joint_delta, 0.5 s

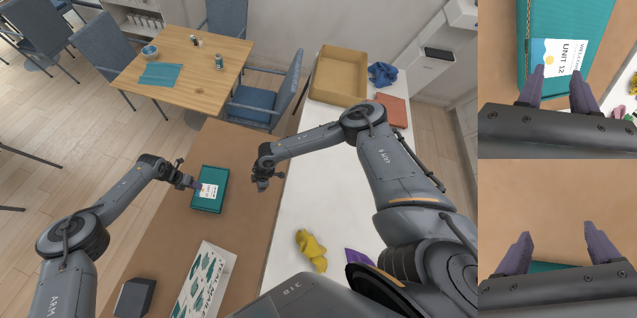R joints 76 39 -121 102 -52 -18 75, 381 -217 132, 0 0 -100, -96 27 0, 75. L joints 70 15 -109 52 -56 28 -85, 500 82 137, -27 -40 -87, -51 -71 49, 38. Torso joints 608. Base. Camera 215 -25 938, 38 -18 -91, -42 -91 0

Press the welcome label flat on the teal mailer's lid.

L499451489647488206663462 B500500500
